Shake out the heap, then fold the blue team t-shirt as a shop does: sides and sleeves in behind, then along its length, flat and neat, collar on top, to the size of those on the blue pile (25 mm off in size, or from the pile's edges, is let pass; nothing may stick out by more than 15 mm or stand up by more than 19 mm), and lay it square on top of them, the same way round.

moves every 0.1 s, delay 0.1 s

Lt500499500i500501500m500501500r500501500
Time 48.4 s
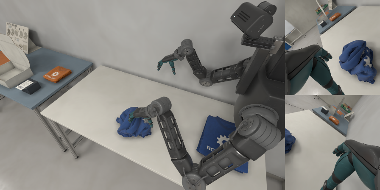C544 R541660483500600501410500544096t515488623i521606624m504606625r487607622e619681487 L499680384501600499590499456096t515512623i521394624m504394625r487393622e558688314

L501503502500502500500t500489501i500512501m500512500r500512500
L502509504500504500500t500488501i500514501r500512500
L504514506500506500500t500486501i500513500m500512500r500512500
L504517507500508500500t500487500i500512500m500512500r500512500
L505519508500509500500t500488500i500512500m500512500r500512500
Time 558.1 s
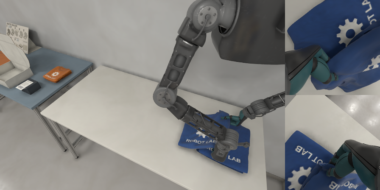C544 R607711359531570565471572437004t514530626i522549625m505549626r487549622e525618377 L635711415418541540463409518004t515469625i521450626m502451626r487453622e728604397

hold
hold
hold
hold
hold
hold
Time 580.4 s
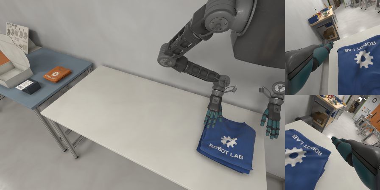C544 R607691404500600491457492410030t555604574i527644597m504654602r482645597e536607439 L673691392483598495524509597030t555396574i527356597m505347602r482355597e749593379

R516505505489497506500 L494505497487508500500
R515504506490498506500 L495505498488508499500
R514504505491498505500 L495505498489508499500
R514504504492498505500 L495504497490507500500
R512504504492499505500 L495504498490506500500
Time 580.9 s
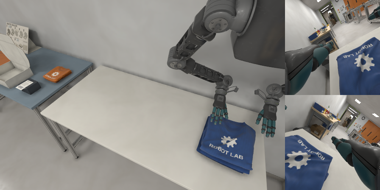C544 R614693406491596473463471412030t555604574i527644597m504654602r482645597e549611440 L669693390481595476538529588030t555396574i527356597m505347602r482355597e745598381

R511504504493499504500 L496504498491506500500
R510504504493498504500 L496503499492506500500
R509503503494499503500 L497503498493505500500
R508503503496499503500 L498502499494504500500
hold
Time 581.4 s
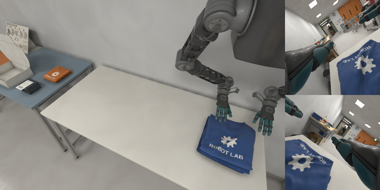C544 R619695407485591461468458415030t555604574i527644597m504654602r482645597e559614439 L668695389479591464546542578030t555396574i527356597m505347602r482355597e741601382

R501500500499500500500
L500501500
R500500500
R500501500 L500501500
R500506500e500506498 L500505500e500506499
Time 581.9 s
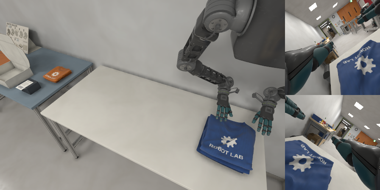C544 R619695407485591460468458415030t555604574i527644597m504654602r482645597e559614439 L667695388478591464547542578030t555396574i527356597m505347602r482355597e741601382

R500512500e499514498 L500512500e500513499
R500519499e499520499 L500519500e500520500
R500524500e501522500 L500524500e498523501
R500528500e503522499 L500527500e497525501
R500525500e502522499 L500525500e498523501
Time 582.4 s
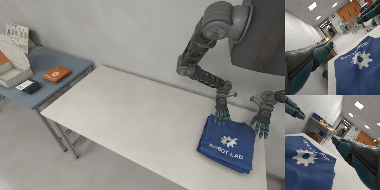C544 R619706407485591460468458415030t555604574i527644597m504654602r482645597e560623439 L667706388478591464547542578030t555396574i527356597m505347602r482355597e740611382

R500521500e500521500 L500522500e500522500
R500519500e499521500 L500520500e500521500
R500520500e499521500 L500519500e500521500
R500521500e500521500 L500520500e500521500
R500522500e500521500 L500521500e500521500
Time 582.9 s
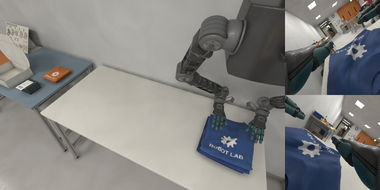C544 R619717407485591460468458415030t555604574i527644597m504654602r482645597e560635438 L667717388478591464546542578030t555396574i527356597m505347602r482355597e740622382

R500521500e500521500 L500522500e499521501
R500520500e500521500 L500521500e500521501
R500518500e498520501 L500518500e501520500
R500513500e496519502 L500513500e504517499
R500506500 Le503510499
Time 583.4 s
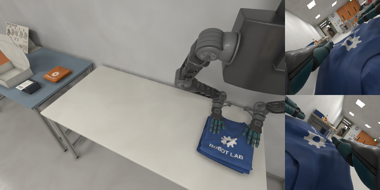C544 R619727407485591460467458415030t555604574i527644597m504654602r482645597e560646439 L667727388478591464546542578030t555396574i527356597m505347602r482355597e741633382

hold
hold
hold
hold
R500503500 L500503500
R500506500 L501505500
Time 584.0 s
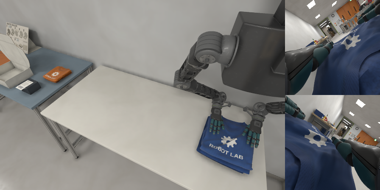C544 R619727407485591460468458415030t555604574i527644597m504654602r482645597e559646439 L667727388478591464546542578030t555396574i527356597m505347602r482355597e741634382

R500507500 L501506500
R500507500 L500506499
R500508500 L500507500
R500509499 L499508500
R500509500 L498509501
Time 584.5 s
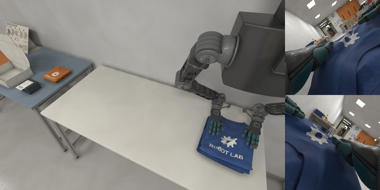C544 R619731407485591460468458415030t555604574i527644597m504654602r482645597e562647438 L668731388478591464547542578030t555396574i527356597m505347602r482355597e739635382

R500509500 L498509501
R499509500 L497509501
R500509500 L496509502
R500508500 L496509502
R499507501 L496508503
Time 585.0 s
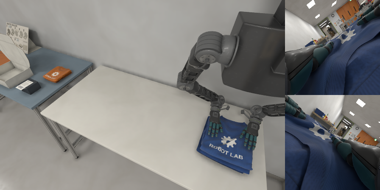C544 R619736407485591460467458416030t555604574i527644597m504654602r482645597e565648437 L666735389478591464546542578030t555396574i526356597m505347602r482355597e735638384

R499506501r500500501 L496507502t500499500
R499505501 L496506502i501501501
R500504500m500499501 L497505502
R499502500i500499501r500498503 Li501502502
Lt501501500i501503503
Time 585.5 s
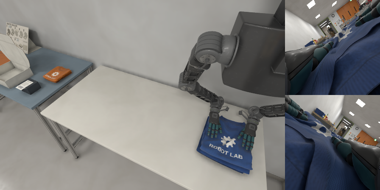C544 R619738407485590460468457416031t555604574i527644596m504655601r482647596e566648436 L665738390478590463546543578030t555396574i526355595m504346601r482355597e733639385

Rt501500500 Li502503503
Rr500497503 Lt501501501i502503503m501502502r500501501
Ri500499502m501498502 Lm501502503
Li502503504
Rt501500500i500498502
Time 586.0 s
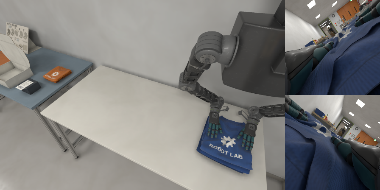C544 R619738407485590460468457416030t556604574i527644596m504654601r483645597e566648436 L665738390478590463546543578031t556396574i526356595m504346601r482355597e733640385

Rm500498502 Li502504504
Rt499500500
Rm500498502r499497502 Lm501502502
Li503503504
Lm501502502
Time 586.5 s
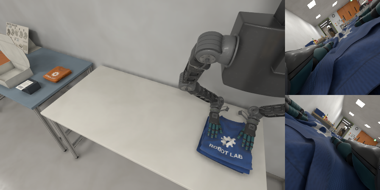C544 R619738407485590460468457416030t556604574i527644597m504653601r482645597e566648436 L664738389478590463546543578030t556396575i526356596m504346602r482355598e733640385

hold
Rm500498503r500497503
Rr500497504 Lt500500499i502504504
Rr500498503 Lm500502503
Rr500498503
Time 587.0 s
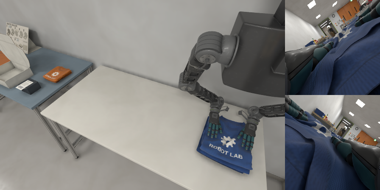C544 R619738407485590459468457416030t556604574i527644597m504653602r482644598e566648436 L665738389478590463546543578030t555396574i527357597m505346602r482355598e733640385

Rt499501500 Lm500503503
Rr500498503 Lm500501500
Lm500502501
Ri501498502r500498502 Lt500500501
Rt501499500
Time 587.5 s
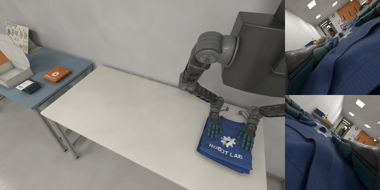C544 R619738407485590459468457416029t555604574i527643597m504653602r482644598e566648436 L664738389478590463546543578030t556396574i527357597m504347601r482355598e733640385

hold
Rt500500501r500499502
Ri500499501 Lm501502503
hold
Rm500498502r500499501
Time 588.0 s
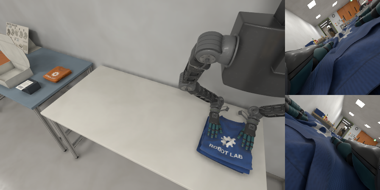C544 R619738407485590459468457416030t556604575i527643597m504653602r482645597e566648436 L664738389478590463546543578030t556396574i527357597m504347602r482355598e733640385

Rr500498502
Lt499500500i502503504
hold
hold
L500502501
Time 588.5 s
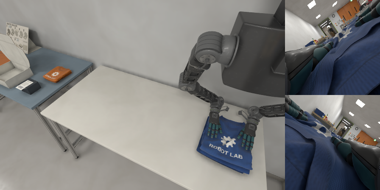C544 R619738407485590459468457416030t556604575i527643597m504653602r482645598e566648436 L664738390478590463546543578030t555396574i527356597m504347602r482355598e733640385

Rr501498501 Lt499500500
Rt500500499
Rm500499502 Lt498500500
Lt498499500
Rm500498502r500498502 Lt497499500
Lt497499500i502504503m500502502
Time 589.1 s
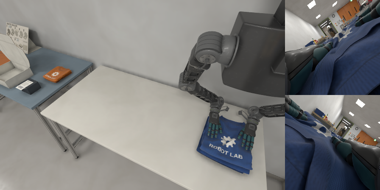C544 R619738407485590460468457416030t555604574i527643596m504654602r483645597e566648436 L665738390478590463546543578029t553396574i527356597m504347602r482355598e733640385

Rm500498501r499498503 Lt498500500
Lt499500500
Ri499499502 Lt498499500
Lt500500501
Rt499500500r500499502 Li501503504
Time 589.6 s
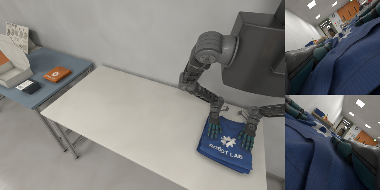C544 R619738407485590459468457416030t555604574i527644597m504653601r482645598e566648436 L664738389478590463546543578028t551395574i527357596m504347602r482355598e733640385

Rt498500501
Rt497501501 Lt499500500
Rt496501501m500498502
Rt497501500r500499501
Ri500499502r500498502 Lm501502502
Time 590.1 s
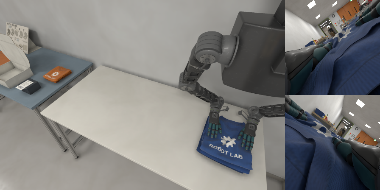C544 R619738407485590459468457416029t552605575i526644597m504653602r482645598e566648436 L664738390478590463546543578029t552395574i527357597m504347602r482355598e733640385

R499502501m500499502r500498501 Lt499499500
Ri501499500
Ri501501499 Lt500500499
Rm500498503
Rr499498502 Li501504504
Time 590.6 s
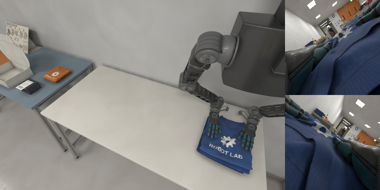C544 R619738407485590459468457416029t551605574i527644596m504654602r482645597e566648436 L664738389478590463546543578028t552395574i527356597m504347602r482355598e733640385

Ri500500499 Lt499500500
Ri500500499 Lt497499501
Ri500500498m499499501
Ri501500498r500499503 Lt498500501
Ri501500497 Lt501501500
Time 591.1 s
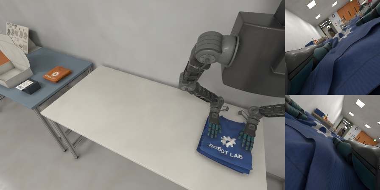C544 R619738407485590459468457416029t551605574i527643597m504654602r482645597e566648436 L664738389478590463546543578028t550395574i527357597m504347602r482355598e733640385

Ri501502496m500498502
Ri501501495 Lt499500500
Rt500500499i500500498 Lt498499500
Ri500500501r500499501 Li502503504
Rt499501500i500502500
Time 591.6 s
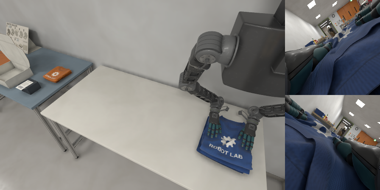C544 R619738407485590459468457416029t551605574i527645592m504654602r482645598e566648436 L664738389478590463546543578028t551395574i527357597m504347602r482355598e733640385

Rt501500500i500500502r500499500 Lt499500500
Ri499497504r500499500 Lt500500501m501502503
Rr500499500
Rm500497502r500498500 Lm501502503
Rt499500500r500498499
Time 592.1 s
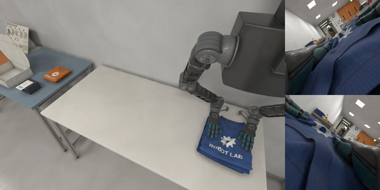C544 R619738407485590459468457416029t552605574i527644596m504653602r482645598e566648436 L665738390478590463546543578029t551395575i527356597m504347602r482355598e733639385

Rt499500501r500500497 Lt500501500
Rt499500501i500499502m500498502 Lt501501500
Rm500498503r500499501 Lm501502502
Rt500499500r500499501 Lt500500499i501504504
Rt501500500r500499502 Lt498499500
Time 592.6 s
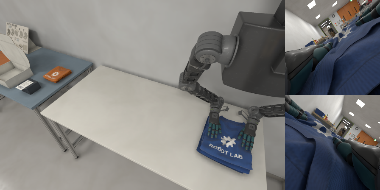C544 R619738407485590460468457416029t551605574i527644596m504653601r482645595e566648436 L665738390478590463546543578029t552395574i527357597m505347602r482355598e733640385

Rt499500500r500499502 Lt498499500
Rt500501500r500498503 Lt500499500
Ri499498502r500497504
Rt500500499 Lm500502501
Rt498500500r500498503 Lt498500500
Rt500499500r500499502 Li501503503
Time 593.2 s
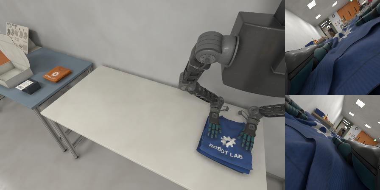C544 R619738407485590459468457416028t552605574i527644597m504653602r482644597e566648436 L664738389478590463546543578028t552395574i527357597m504347602r482355598e733640385

Rt502499500r500500501 Lt500501500
Rt501500500 Lt502501500m501501502
Rt499501500m501498503
Rt499500500r500499502 Lt500500501i501503504
Lt499500501
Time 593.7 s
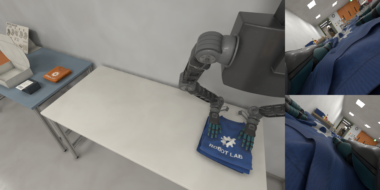C544 R619738407485590459468457416028t551605574i527644597m504653602r482645597e566648436 L664738390478590463546543578029t553395574i527356596m505346602r482355598e733640385

hold
Rt499500501r500498502 L499502500
R499502501t500500501 L498502498m500502503
Rm500498502 L497503497
R499503501r500499501 L497503495
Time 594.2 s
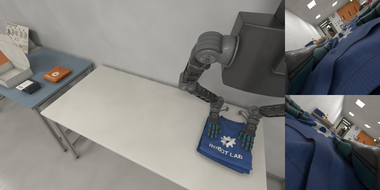C544 R619738407485590459468457416029t551605575i527644597m505653602r482645597e566648436 L664738389478590463546543578029t552395575i527356597m504346602r482355598e733640384

L497503494m500502502
R499503501i500498502r500498501 L496503493m500501501
Rm500497503r500498502 L496503493m500502501
R499503502 L496503493
Rt500500499r500498503 L497503494
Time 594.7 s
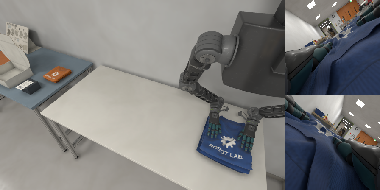C544 R619738407485590459468457416029t551605575i527644596m504654601r482646596e567648436 L663738387477590463546543577029t552395575i527357597m504347602r482355598e732640384

Rr500497503 L497503495m501501502
Ri500497503 L498503496t500500499i500503503
Rt499500500m500496504 Lr500500499
Rr500497503 Li500503502
Rt499501501i499497504 Lt498499500
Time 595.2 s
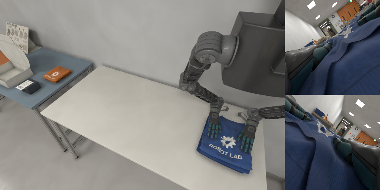C544 R619738408485590459468457416029t550605574i527644596m504654601r482645596e567648436 L662738386477590463546544577029t552395574i527357597m505346602r482356598e732640383

Rm500496505r500497504 Lt499500500
Rt501499500 L500502498r500500501
Rt499500500 Lt499500501m500502502
R499503502t501499500 Lt498499501i500503503
Rt502499500
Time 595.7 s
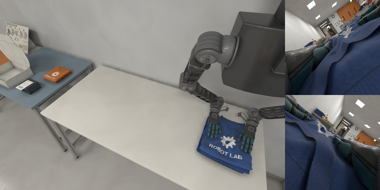C544 R619738408485590459468456416028t550605574i527644596m504654602r482645597e567648436 L662738386477590463546544577028t552395574i527357597m505347602r482355597e732640383

Lt500500501i499503504
Ri500496504 Lt500501500i499502503m499502501
Rt499500500 Lt500501500
Lt501501500i500502503
Rt498501500r500496504 Lt499500500
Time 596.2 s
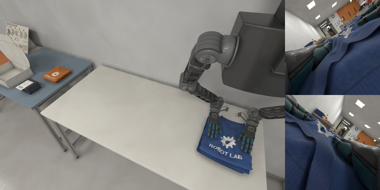C544 R619738408485590459468456416029t551605574i527643597m505654602r482645597e567648436 L662738386477590463546543577028t551395574i527357597m504347601r482355597e732640383

Rt500500501 Lt499500500i500502503m500502502
Lm500502503r501500500
hold
R499501502i499497504 L500501499
R499496502 L500496498i500502502m500501502
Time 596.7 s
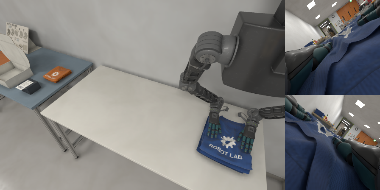C544 R619738407485590459468456416029t551605575i527643597m504653602r482645597e567648436 L662738386477590463546543577029t551396574i527357597m504347602r483355597e733640383

R499491502t500500499r500497504 L500490498i500502502m500501502
R499488501 L500487498
R499486500t503500500m499498502r500499501 L500486498t501500500m499500500
R497486497i500502498m500501499r500501498 L499487496t504500500i500499498m500499499r499500500
R496488494t503499500i501503497m500503497r500503497 L497488494i500498498m500499498
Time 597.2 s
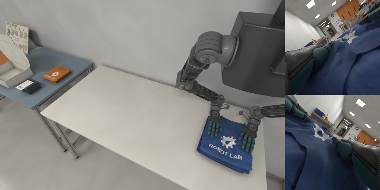C544 R619733408485591460468458415026t553605574i526641600m504650606r483642601e563647438 L662732385478591464547542578028t552396574i527358599m504348604r483355597e736638382

R494490490m500503496r500503497 L495490490500499500500
R493492487i500502497 L493492487t501500500
R491496485500501500500t501500500 L491495485t501501500
R490499483 L490498483t499500500
R489500481i500501498 L490500480500499500500t497499500i500500499
